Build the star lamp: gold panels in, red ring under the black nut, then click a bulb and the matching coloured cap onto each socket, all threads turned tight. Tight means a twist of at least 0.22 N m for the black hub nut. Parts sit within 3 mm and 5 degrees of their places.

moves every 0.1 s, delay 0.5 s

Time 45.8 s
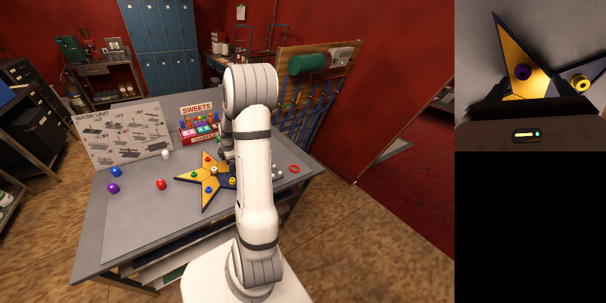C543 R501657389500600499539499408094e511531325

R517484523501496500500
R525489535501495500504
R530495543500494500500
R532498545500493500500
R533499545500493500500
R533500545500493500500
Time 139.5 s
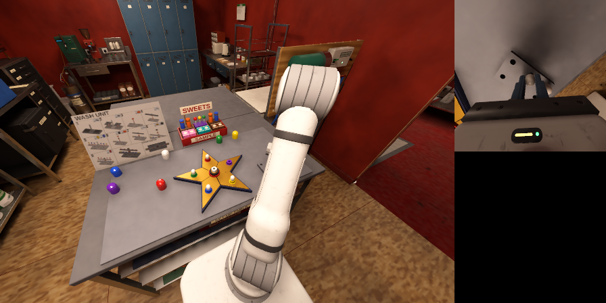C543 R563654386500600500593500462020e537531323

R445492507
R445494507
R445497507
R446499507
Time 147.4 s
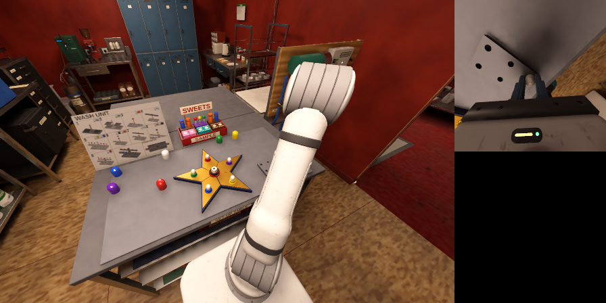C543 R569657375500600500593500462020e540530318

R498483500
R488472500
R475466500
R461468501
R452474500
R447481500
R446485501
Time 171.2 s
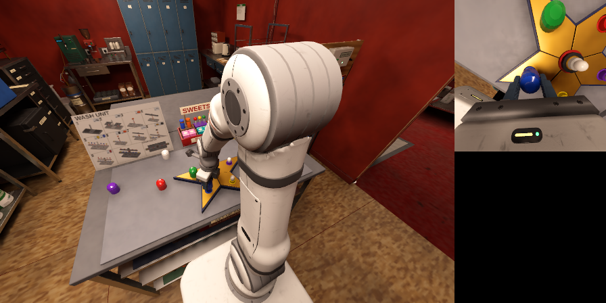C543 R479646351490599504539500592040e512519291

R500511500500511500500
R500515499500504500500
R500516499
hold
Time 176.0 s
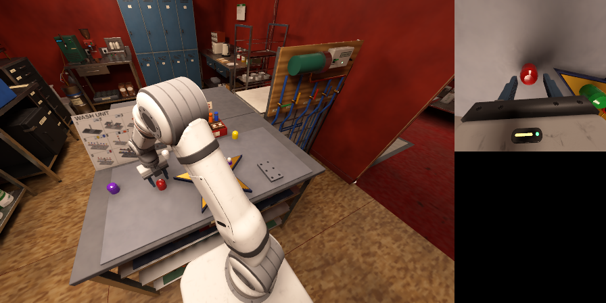C543 R421652359500600501573500568054e477534311

hold
R500500500500500500485
hold
hold
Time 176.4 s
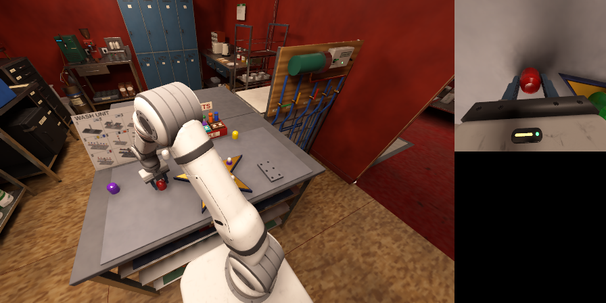C543 R421659359500600499573500568045e474537314

hold
hold
hold
R501492500
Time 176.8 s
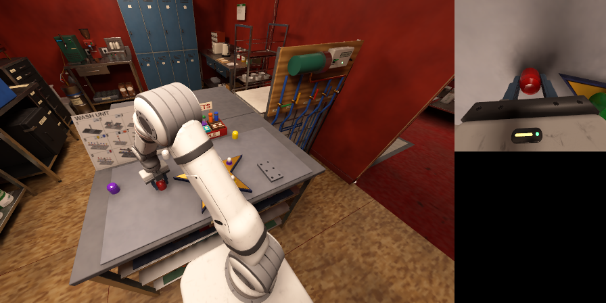C543 R421659359500600500573500568041e473538314

R502483501
R508472506
R516466513
R526466522
R533472527
R537478530501500500500
R538482532
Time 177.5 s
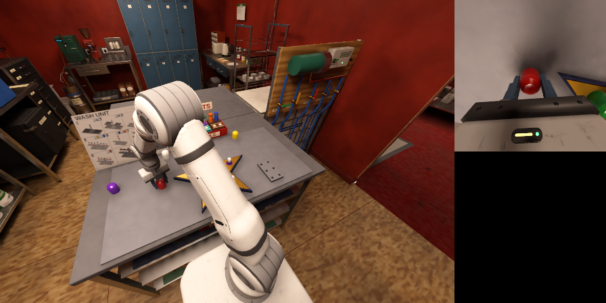C543 R421656359500600500573500568041e475536313

R540486533
R540489534
R540492534
R540493534
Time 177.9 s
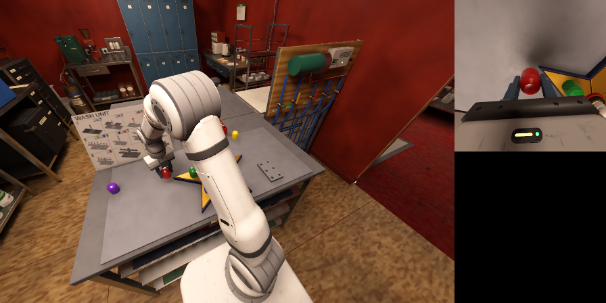C543 R428645365500600500573501568041e484531312

R541496534
R540498533
R535500529
R528501524
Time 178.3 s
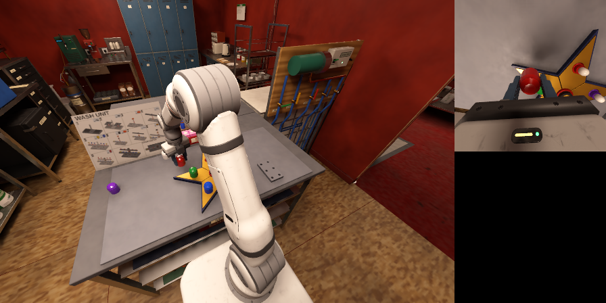C543 R446637380499600500573501568041e492530314

R519503516
R512504510
R506503505
R503502502
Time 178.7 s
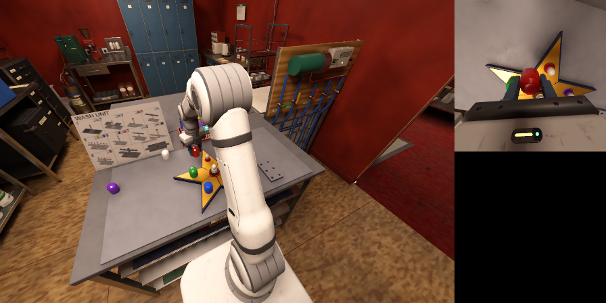C543 R463635394499600500573501568041e498531320

hold
R500501499
hold
R499500500
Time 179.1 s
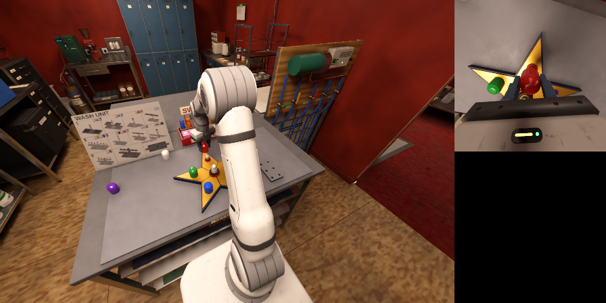C543 R472636401499600500573500568041e500532324

hold
hold
hold
R503511497
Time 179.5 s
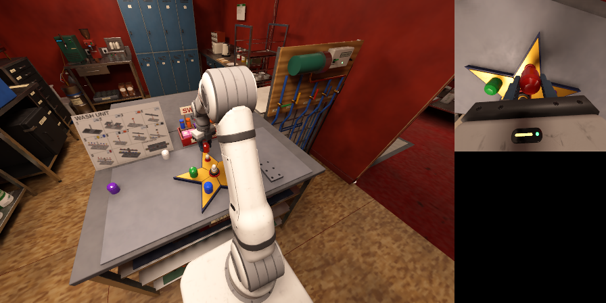C543 R472637402499600500573500568041e501533325

R505521494
R504528495499500499500
R502526498499501499500
R500521500500508500500
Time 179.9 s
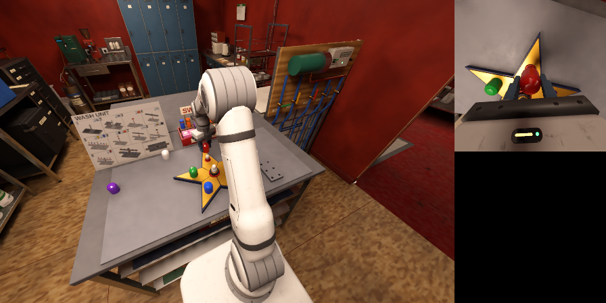C543 R472637402499600500573500568041e501533325

R500514499500516500500
R500509499500520500500
R500508499500520500500
R500508500500519501500
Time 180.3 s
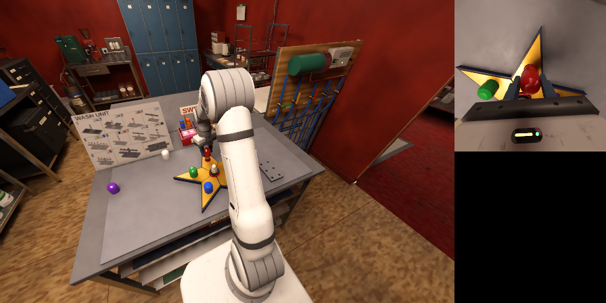C543 R473644400500600500573500568041e500534327

R500508500500518501500
R500512500500511500500
R500517500
R500518500
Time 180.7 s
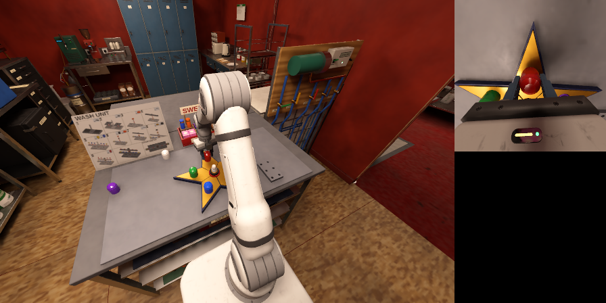C543 R473651400500600500586500551041e499536330

hold
R500517500499500500500
hold
R500516500
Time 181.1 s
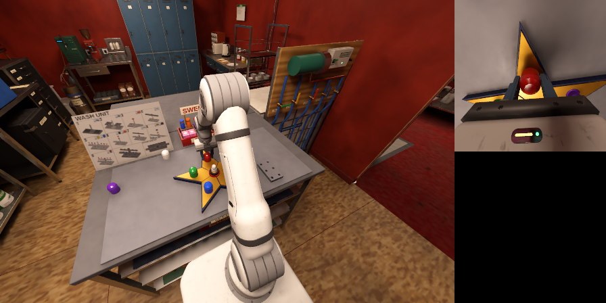C543 R473653401499600500594500533041e498537332

R500509500
R500502500
R500499500
R500497500
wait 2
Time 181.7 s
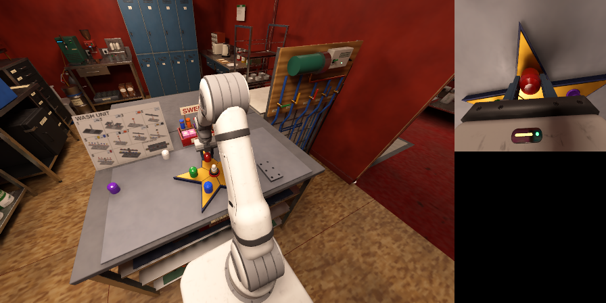C543 R473653401500600501595500533041e498537332

R499497500499500500510
hold
hold
hold
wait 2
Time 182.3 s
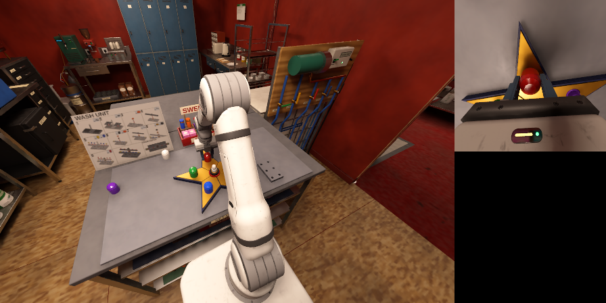C543 R474653400500600500595500533041e499537331

hold
hold
R501488500
R499476500
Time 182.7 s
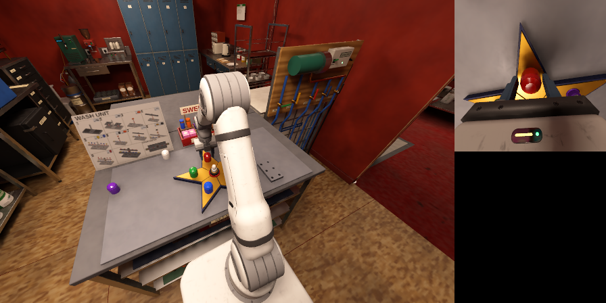C543 R473653400500600500595500533051e499537331

R488466502500499500500
R475467504500498500503
R458478507500497500500
R447490509500497500500
R441500510500497500500
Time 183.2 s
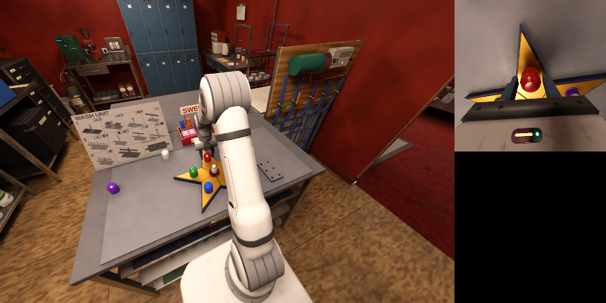C543 R474650400500600500595500533051e499536330

R441504511500497500500
R442507510500497500500
R442510510500497501500
R442513510501496501500
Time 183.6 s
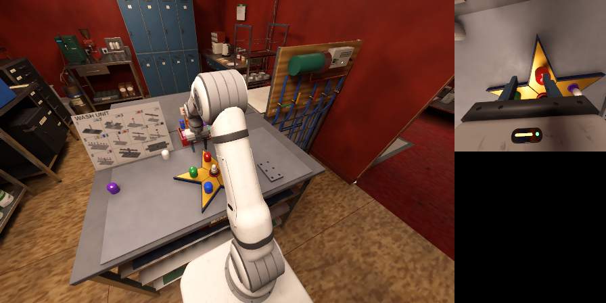C543 R461639402500600500594500535054e496535327

R444515510501496501500
R452515509500497500500
R462515507500498500500
R475512505
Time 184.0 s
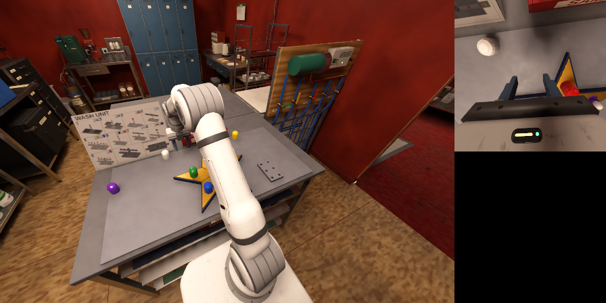C543 R437641406501600500592500539054e484543333

R486509502
R494506501500499501500
R498504500
R500502500
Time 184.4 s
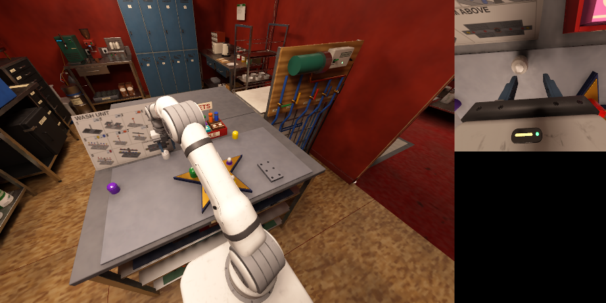C543 R416647410501600500590500544054e471557339

R500501500
hold
hold
hold
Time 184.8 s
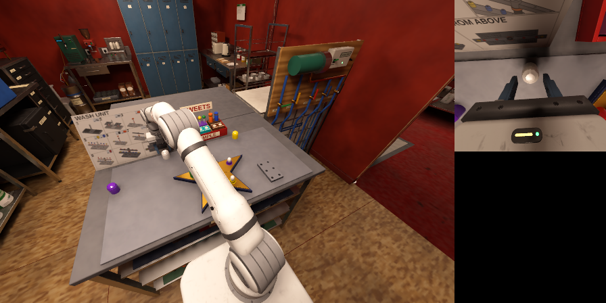C543 R411650411500600500590500544054e466564341

R501508500500507500500
R501516501500514500500
R501519501500511500500
R500514501500505500491
R500510500
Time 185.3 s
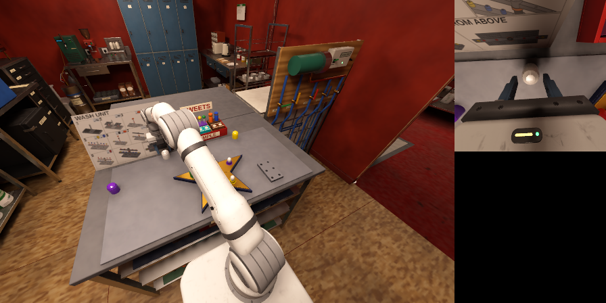C543 R411651411500600500589500545054e466564342

R500508500
R500505500
hold
hold
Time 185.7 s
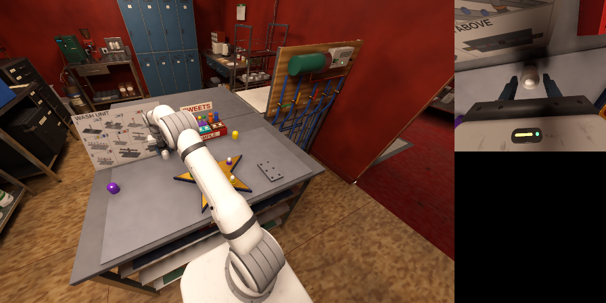C543 R411656412500600500594500533054e465566342

R500499500501500500485
hold
hold
hold
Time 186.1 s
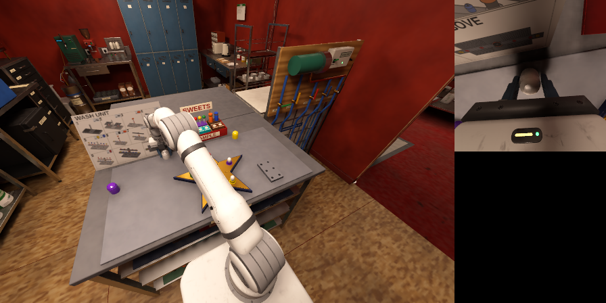C543 R411659412500600499595500532045e465567343

hold
hold
R500492499
R502483499
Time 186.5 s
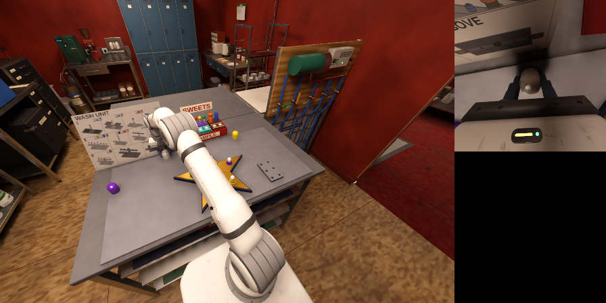C543 R411659412500600500595500532041e465567343

R509470495
R519463491
R531462486
R539467482
R545474479499500500500
R547478478
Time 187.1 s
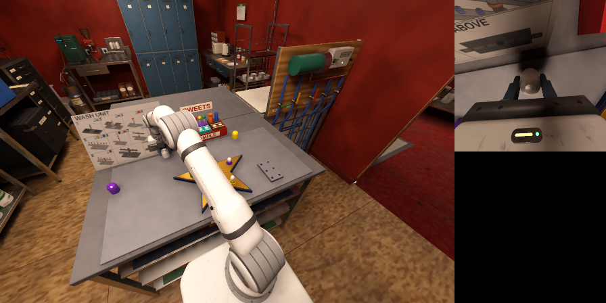C543 R411656412500600500595500532041e465565342

R549483478
R549485478
R550488477
R550489477
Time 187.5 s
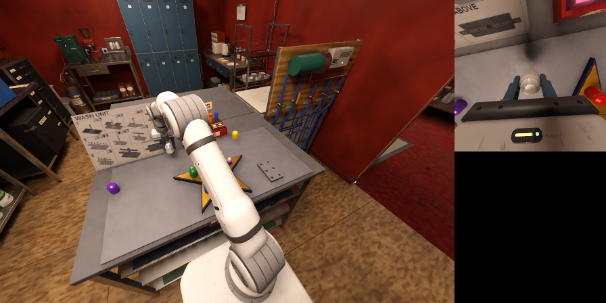C543 R422642407500600501595500532041e474551336

R550492477
R550493477
R551495477
R550497478
